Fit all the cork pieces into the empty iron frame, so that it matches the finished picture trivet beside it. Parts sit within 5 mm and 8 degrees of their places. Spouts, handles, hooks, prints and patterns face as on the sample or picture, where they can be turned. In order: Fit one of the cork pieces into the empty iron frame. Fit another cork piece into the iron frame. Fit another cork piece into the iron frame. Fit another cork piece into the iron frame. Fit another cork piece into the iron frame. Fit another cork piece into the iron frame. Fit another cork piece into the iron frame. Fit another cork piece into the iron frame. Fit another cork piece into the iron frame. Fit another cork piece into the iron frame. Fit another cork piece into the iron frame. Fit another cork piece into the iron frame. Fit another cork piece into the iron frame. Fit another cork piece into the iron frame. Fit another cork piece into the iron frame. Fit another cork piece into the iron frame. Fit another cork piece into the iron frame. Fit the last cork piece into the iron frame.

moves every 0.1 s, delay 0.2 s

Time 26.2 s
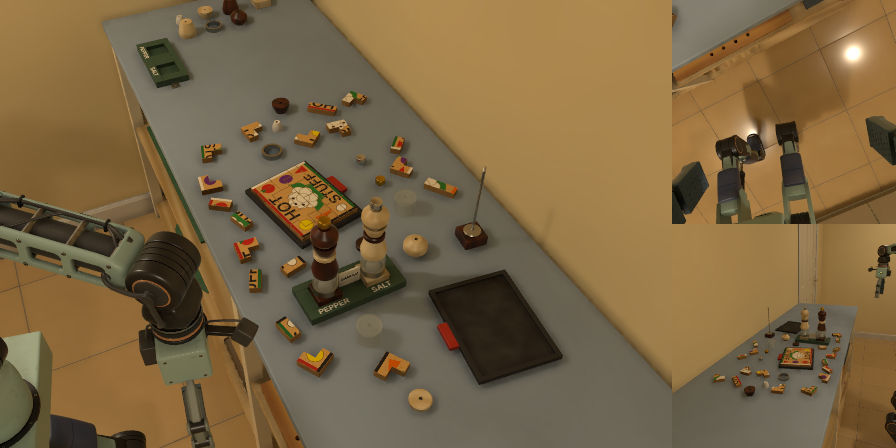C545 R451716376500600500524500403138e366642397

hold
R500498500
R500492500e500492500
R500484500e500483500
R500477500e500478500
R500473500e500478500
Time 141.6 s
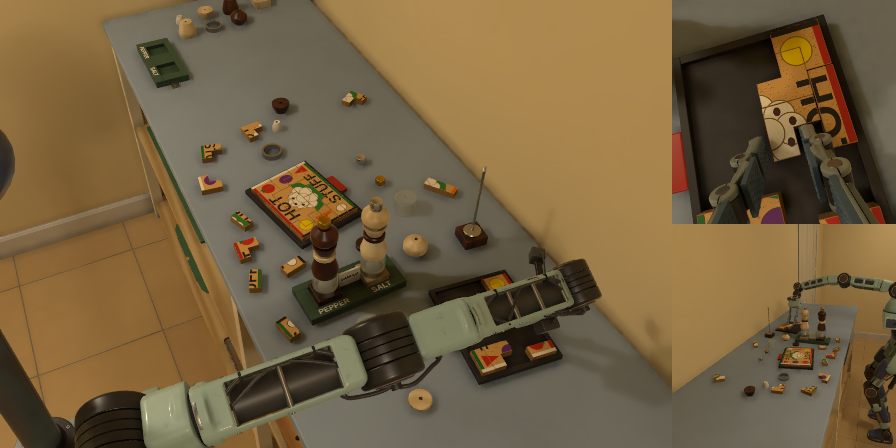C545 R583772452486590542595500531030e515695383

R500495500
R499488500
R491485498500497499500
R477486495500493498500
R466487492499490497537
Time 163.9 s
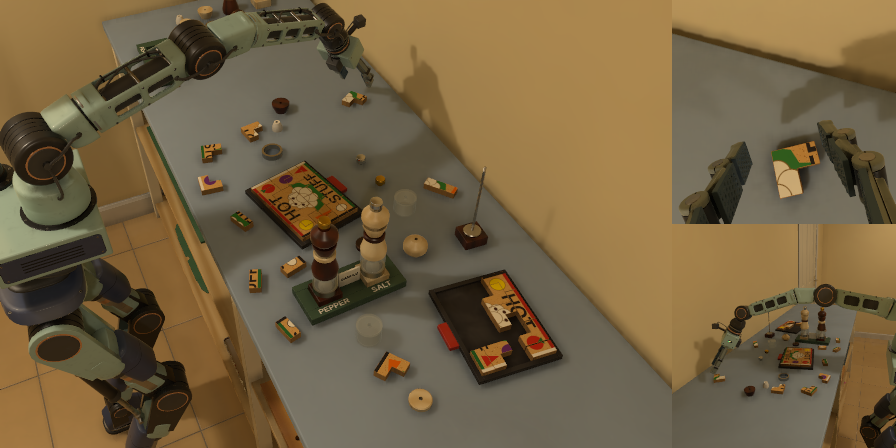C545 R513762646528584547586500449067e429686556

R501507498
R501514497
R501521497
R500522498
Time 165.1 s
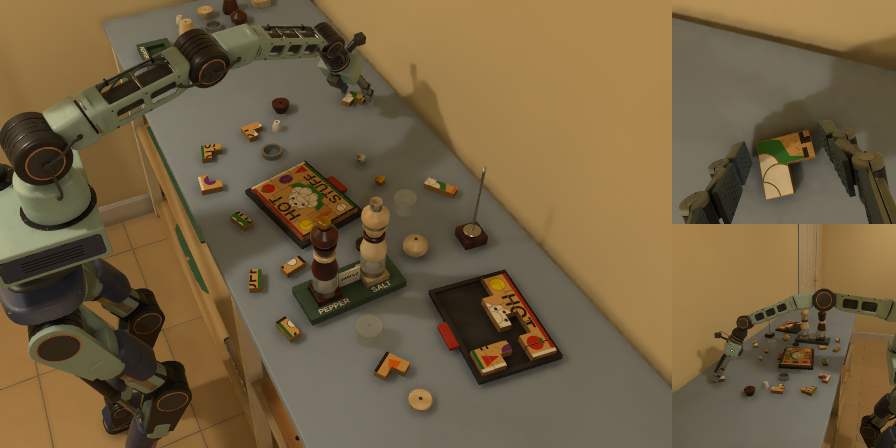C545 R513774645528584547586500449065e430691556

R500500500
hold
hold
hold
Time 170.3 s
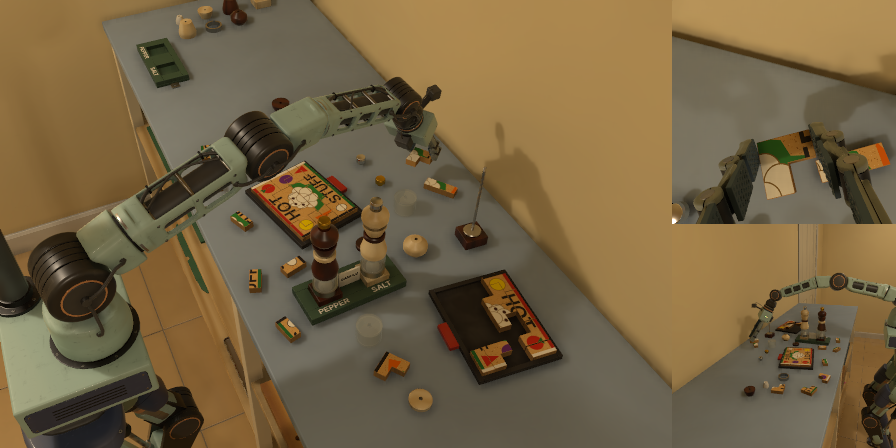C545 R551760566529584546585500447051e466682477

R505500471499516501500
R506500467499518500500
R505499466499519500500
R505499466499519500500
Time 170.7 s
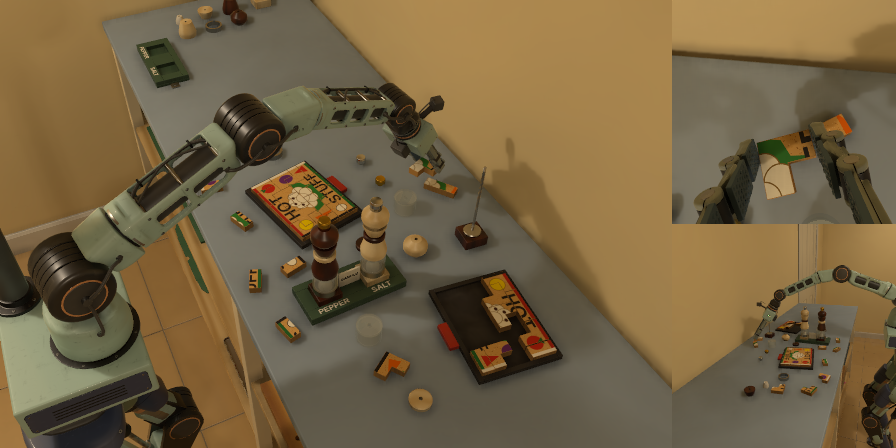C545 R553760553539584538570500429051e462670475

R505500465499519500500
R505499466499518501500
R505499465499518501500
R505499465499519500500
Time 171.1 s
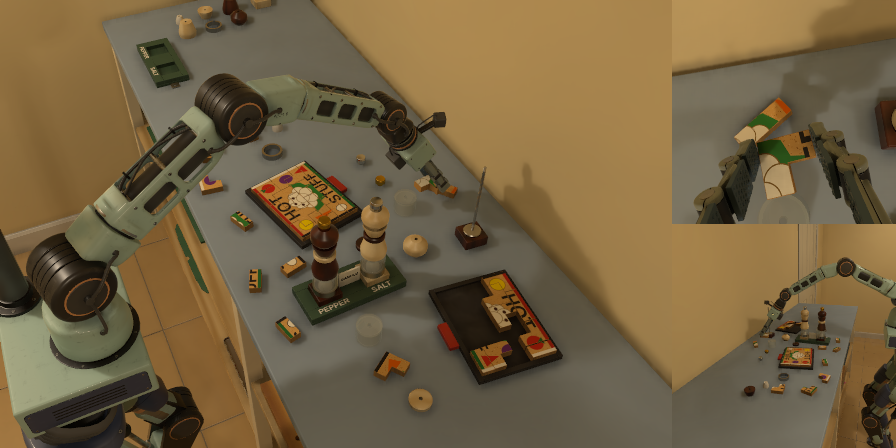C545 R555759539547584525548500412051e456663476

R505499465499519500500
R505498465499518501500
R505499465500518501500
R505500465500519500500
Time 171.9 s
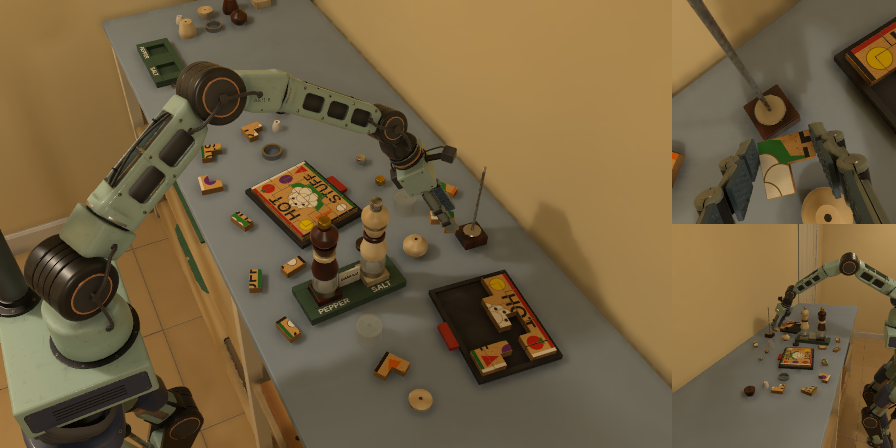C545 R560758508553585496494500400051e449660482

R506500465499518500500
R507500465499519500500
R507500466499519499500
R507501466499518499500
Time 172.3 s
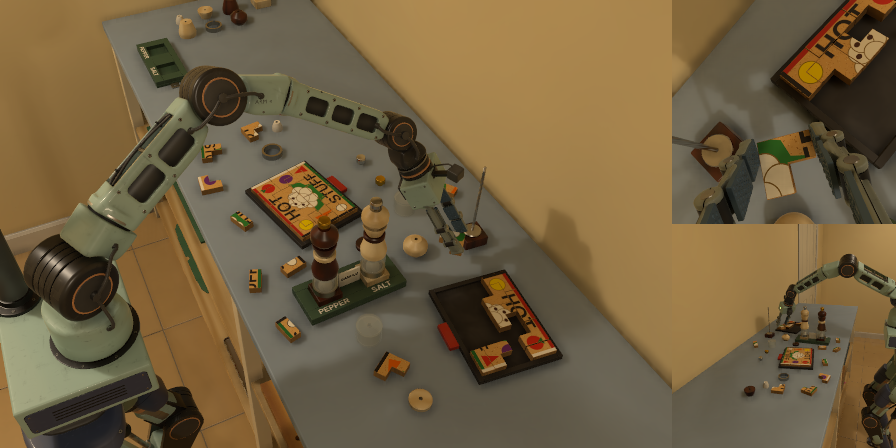C545 R562758492550585482466500406051e450663483

R507501465499518499500
R509501465499518499500
R509501466499518499500
R508503466499518499500
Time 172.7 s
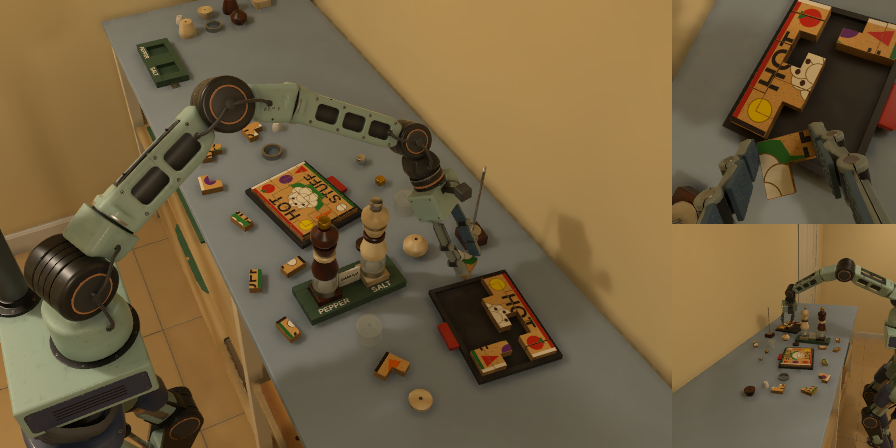C545 R566758477544584468442499418051e454669483

R508504466499519499500
R509505466500519500500
R509506467500518500500
R509508468500518499500
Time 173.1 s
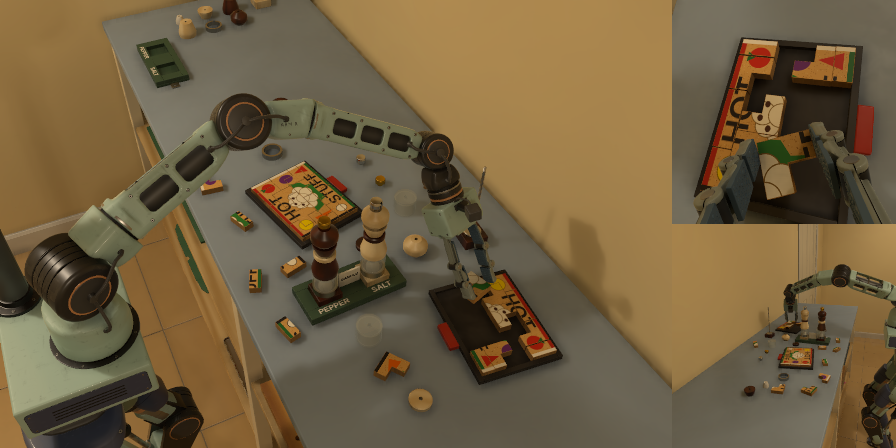C545 R569760463534583456422499438051e462677480

R508509471500517499500
R506509476500514500500
R505507480501512500500
R504506486501509499500
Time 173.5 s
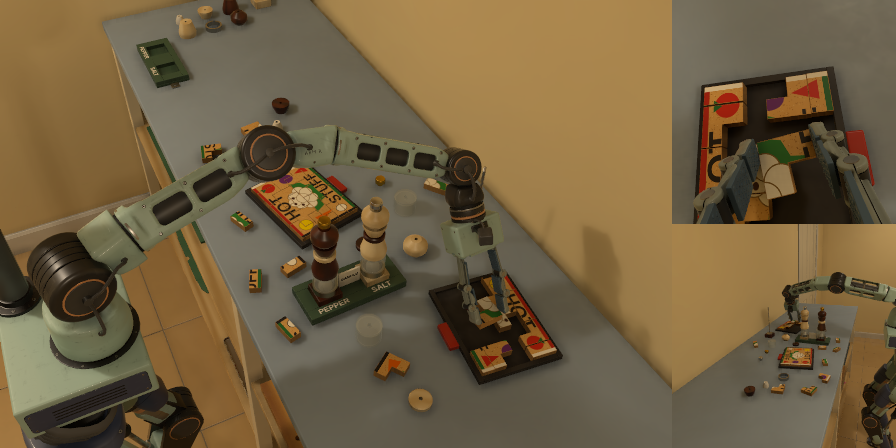C545 R572764450522583449409500459051e471688472

R503504490500506499500
R502502495
R501501498500501500500
hold
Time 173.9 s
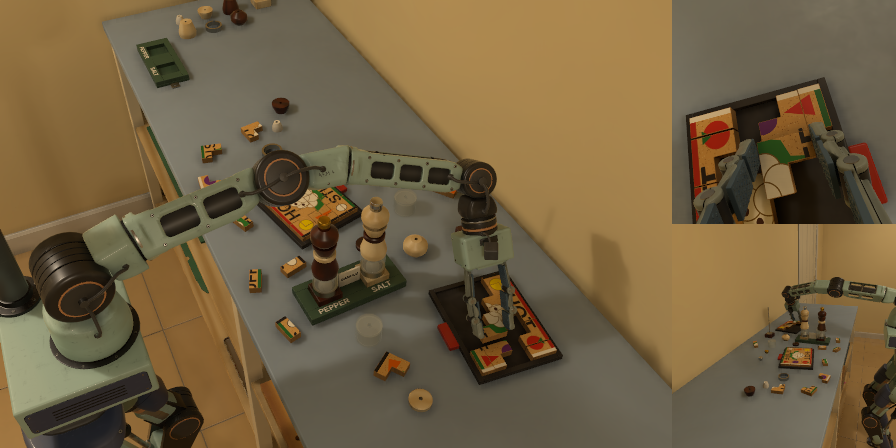C545 R574765446518583448405501468051e475694466

hold
hold
R500502501
R500504502
R500505502
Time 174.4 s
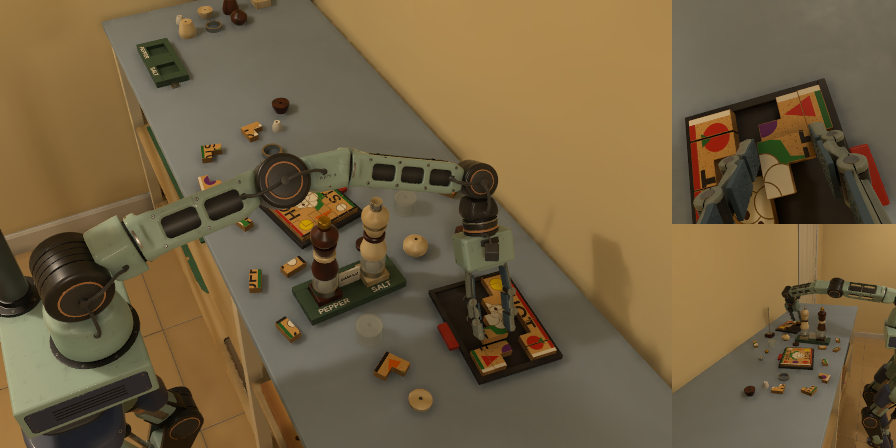C545 R574766446518584448405501469051e475694466

R500505501
R500505500
R501506499
R501505499
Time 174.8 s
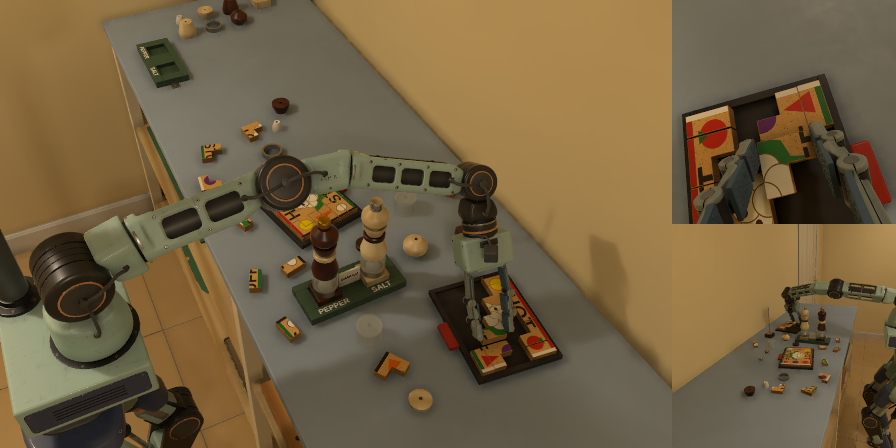C545 R573768446518583448405501469051e476696466

R501505500
R500505500
R500505500
R500504500
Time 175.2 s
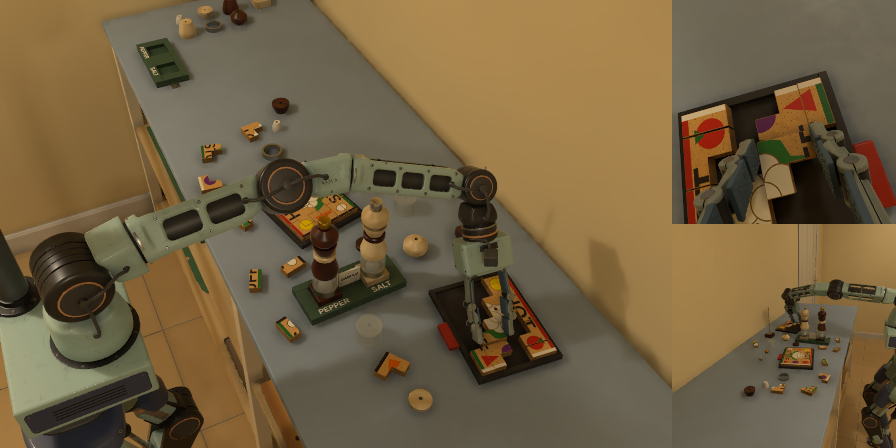C545 R574770446518584448405501469051e476697466

hold
hold
hold
R500500500500500501510
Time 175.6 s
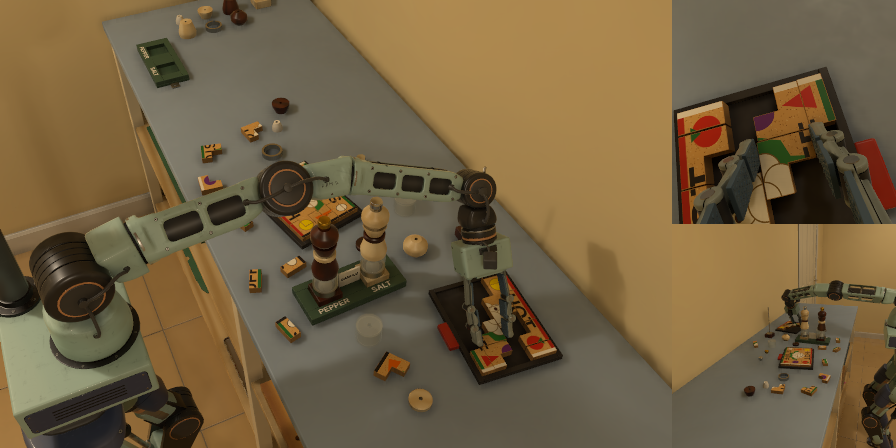C545 R574771446518583448405501468051e476698466

R500500500500500501505
hold
hold
R500497500
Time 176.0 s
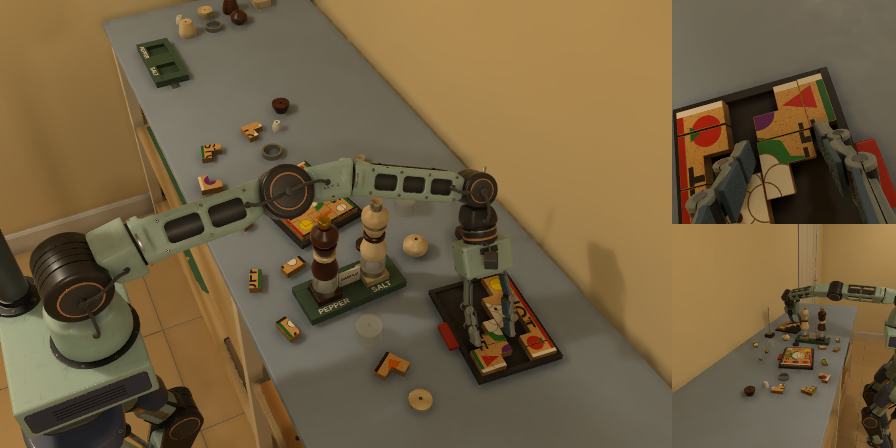C545 R574772446517584448405500468056e477699465

R500491500
R496487499501500500500
R485487497504500499500
R475489496506501499500
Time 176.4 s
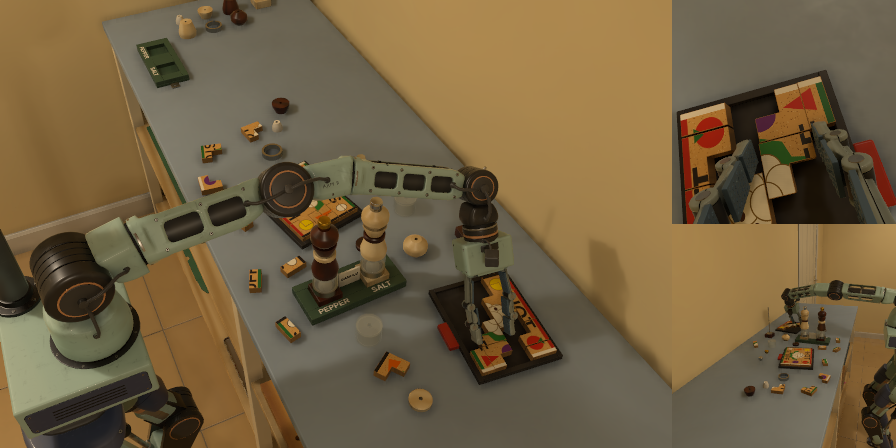C545 R573768446517584448405500468056e476695466

R466488496508502500486
R458487495511502501500
R450486495512503502500
R446486496512503502500
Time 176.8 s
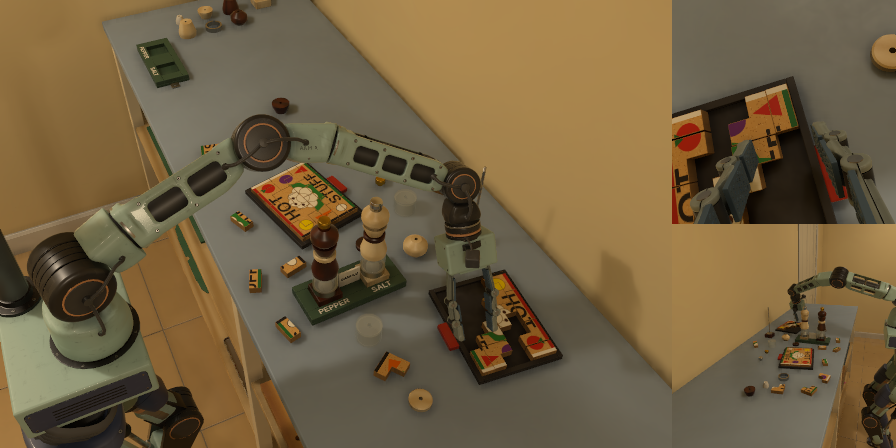C545 R560763444517590459405505470046e464672473

R447488498511503503500e467452493
R447488498510503503500
R448489499509503503500
R447489500509503503500
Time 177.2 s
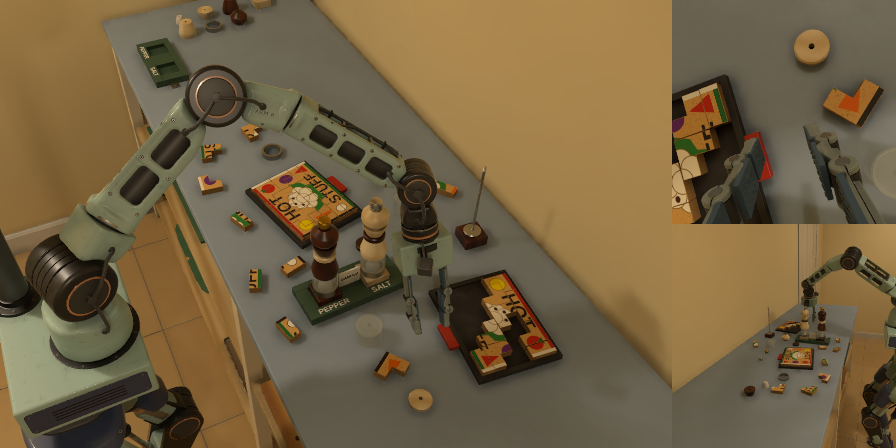C545 R537757443515596475404508475042e449649470

R447490502509503503500
R447491503509503503500
R448492505509503503500
R449495508508503503500
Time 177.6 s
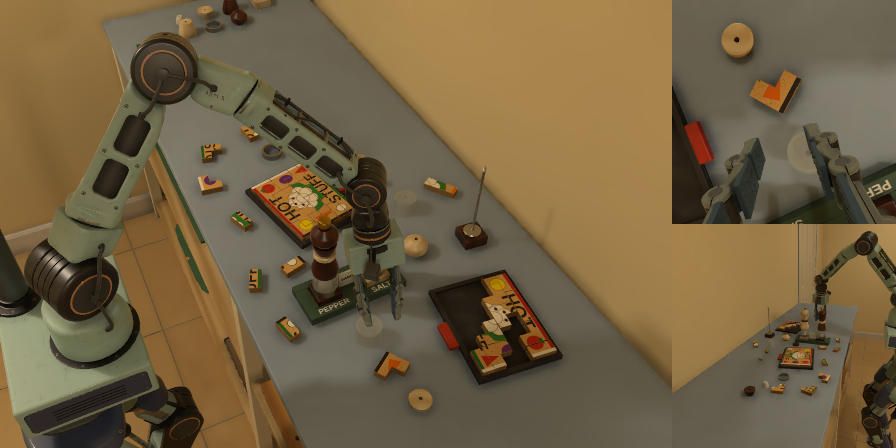C545 R512752444512599489402509480042e434633461

R448498512507504503500
R449501515505504503500
R451504518503503503500
R453508522502502502500
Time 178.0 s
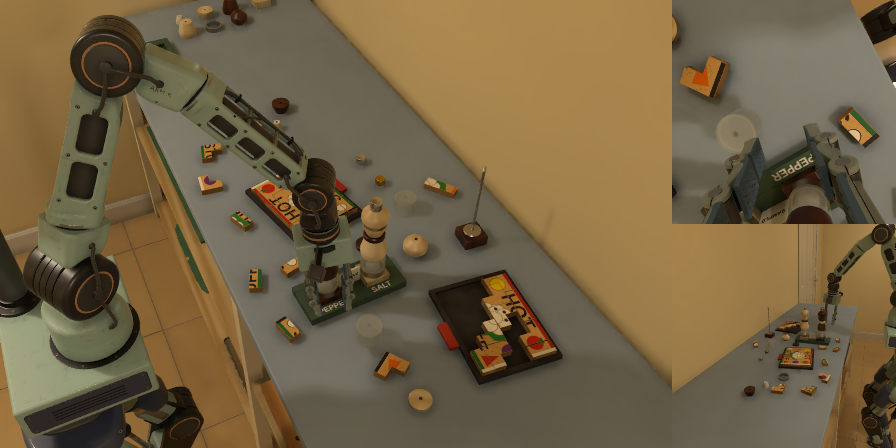C545 R492752449509600498401509486042e420623451

R455511527501503502500
R459512530501503503500
R462514533500502504500
R465515536500502504500
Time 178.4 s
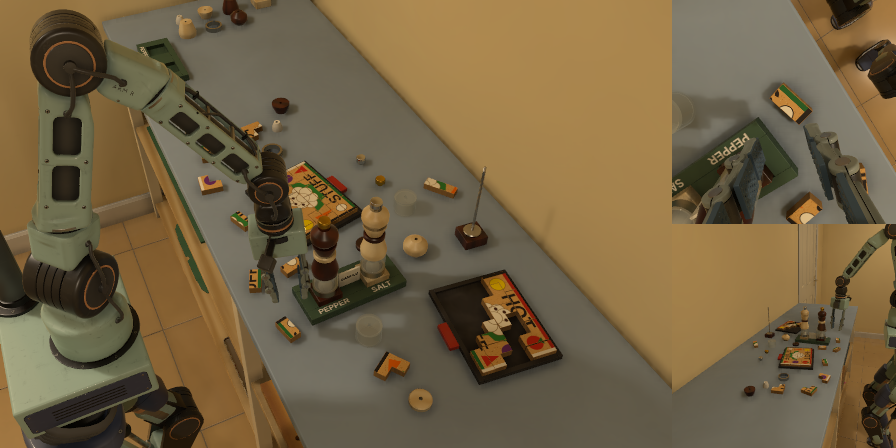C545 R471757463506600500401506490042e411621448

R471514535500502503500
R478511529501502503500
R486507521
R491505516501501502500
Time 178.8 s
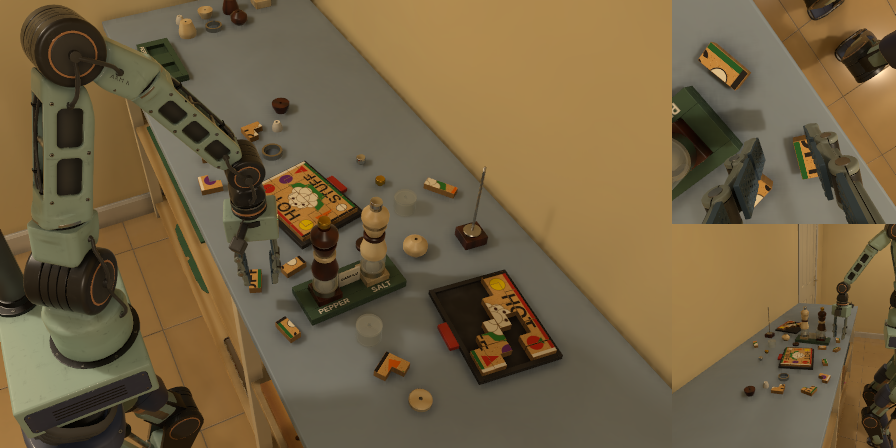C545 R460762475502600499400502493042e408622455

R494504511
R497502505
R499500501501500501500
hold
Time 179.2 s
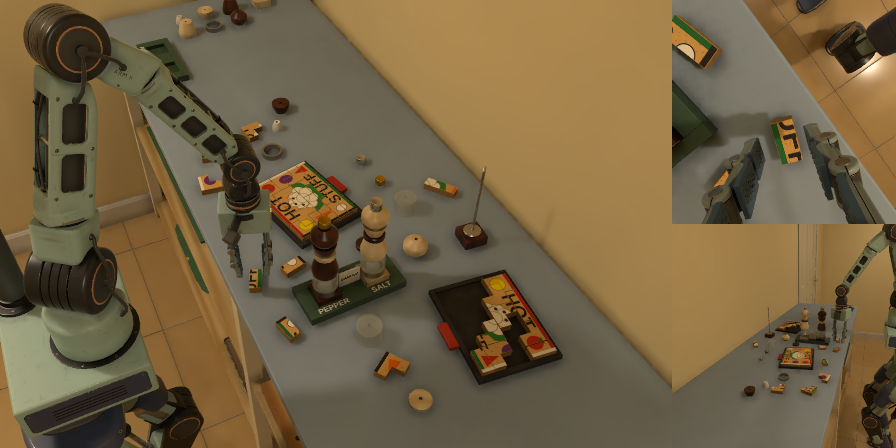C545 R457764480501600500400501494042e408624458

hold
R501506499
R501514498
R501520498
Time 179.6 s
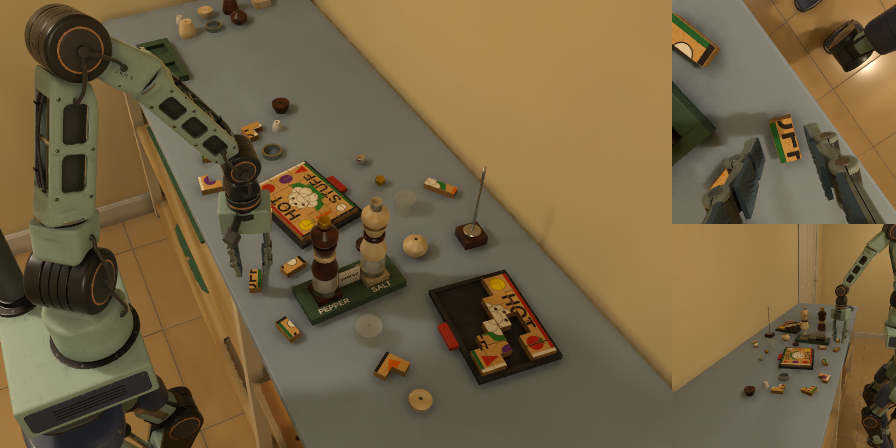C545 R457764480500600501400500493042e409624459

R500522499
R500518500
R501512500
R500506500
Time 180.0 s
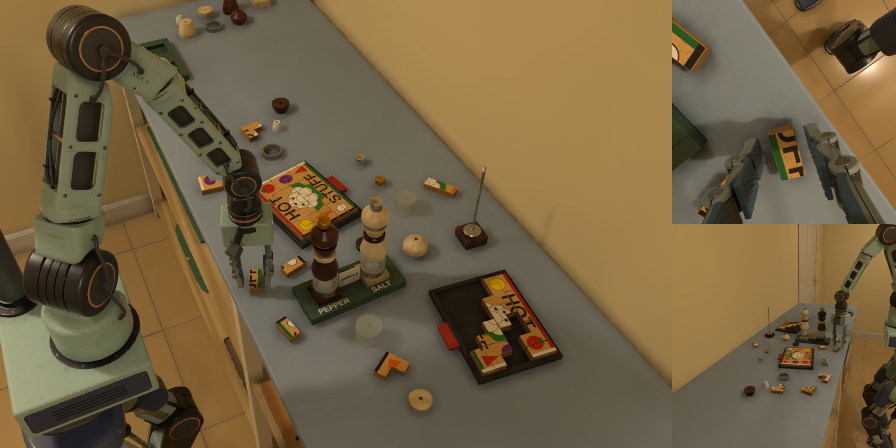C545 R458773480500600500400500493042e414628465

R500502500
hold
R500499500500501500478
R500500500
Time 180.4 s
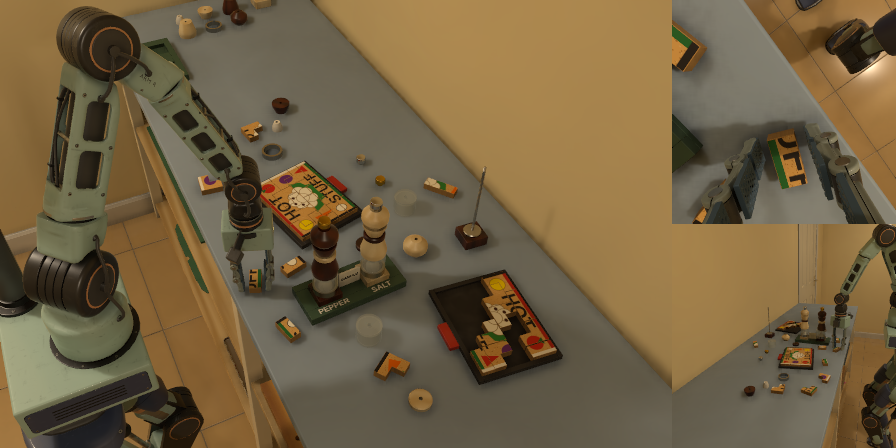C545 R458775480500600501400500494042e416629466

hold
hold
hold
hold
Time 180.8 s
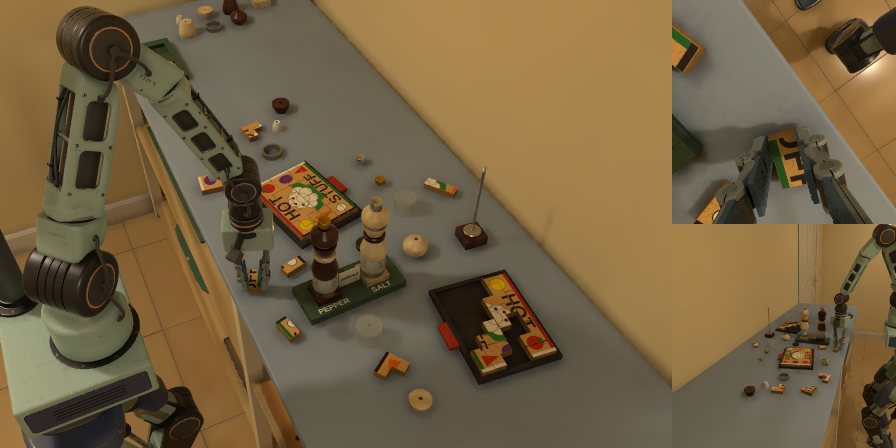C545 R458775480500600501400500494025e416629466

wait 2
R500493500500499500500
R501487499500497500500
R502484495500493500500
R504485491501488501500
R506485489502483501500
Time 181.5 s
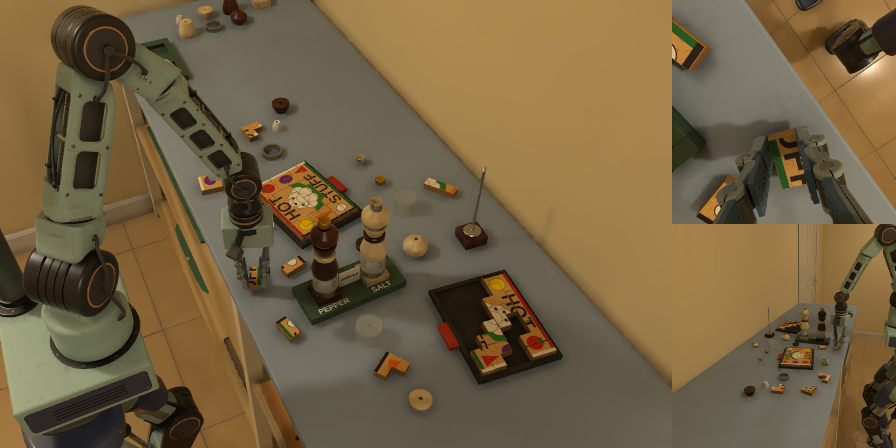C545 R458771479500600501400500491025e413626462

R507486488501482500500
R507488489501482500500
R506490490501481500500
R506491491500481500500
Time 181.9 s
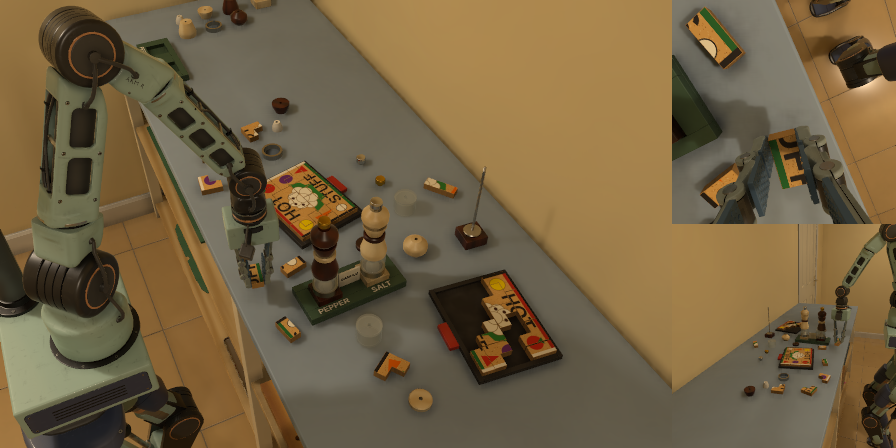C545 R460765474499600503406500467025e413623453

R507492491500481500500
R508492490501482500500
R509490488501482499500
R511489486501482499500
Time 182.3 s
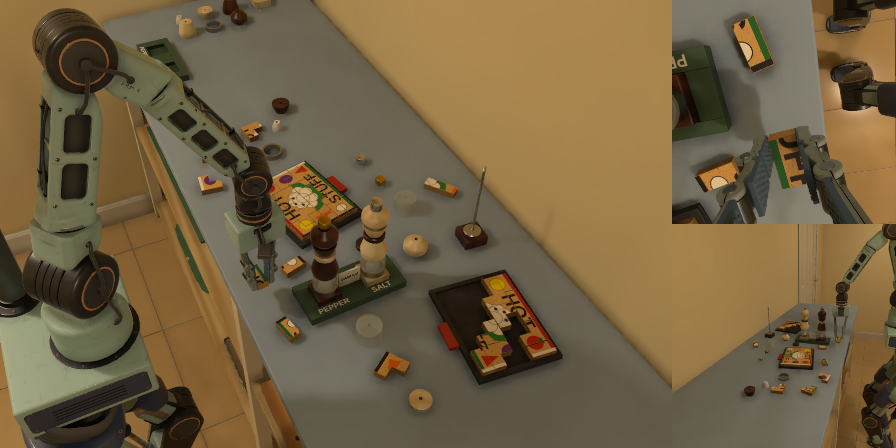C545 R463761470498600503419500441025e414621448

R513488483500481499500
R516488482500481499500
R517489482500481499500
R520490482500481499500
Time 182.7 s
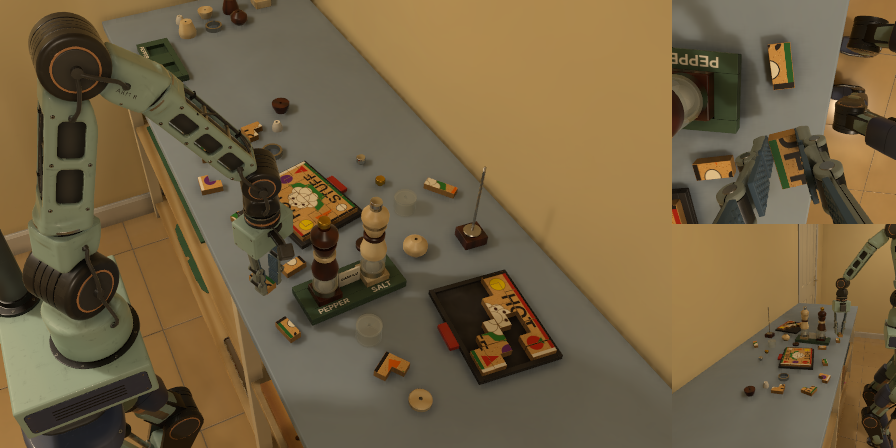C545 R468756463498600504438502421025e414620442

R521490481500482499500
R523491482500482498500
R524492483499481498500
R525493485499481498500
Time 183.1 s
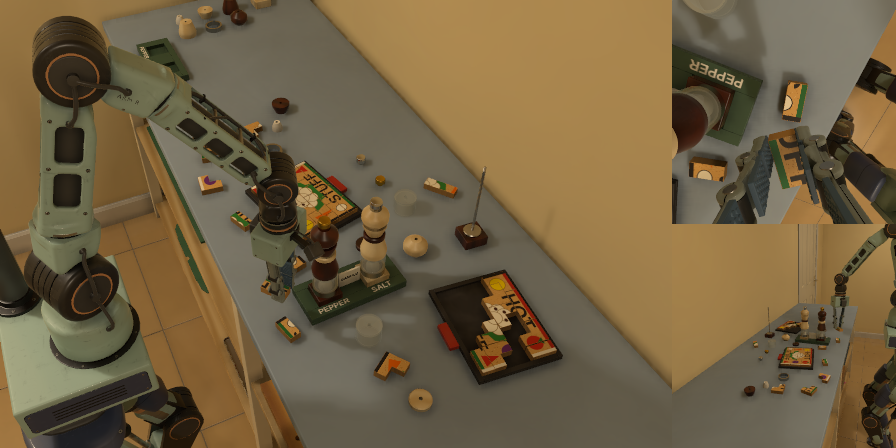C545 R477751455499600504462503407025e416620440

R526495487499481498500
R526496489500482499500
R527497490500481499500
R527498492500481498500
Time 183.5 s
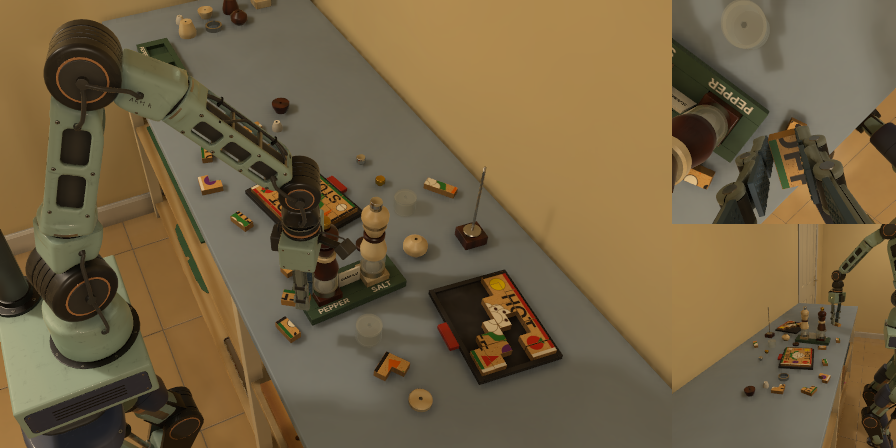C545 R488748449500600503490503401025e422622441

R527500494499481498500
R527501496499482499500
R527501497499482499500
R526502498500481498500e518509505
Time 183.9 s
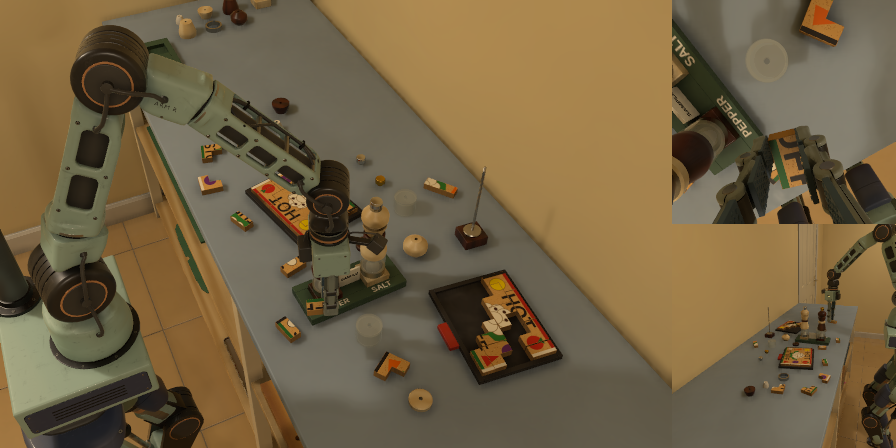C545 R499748445500600502518502402025e430625443

R525502499500481499500
R525503500500482499500
R526504499499482499500
R525504500499481499500
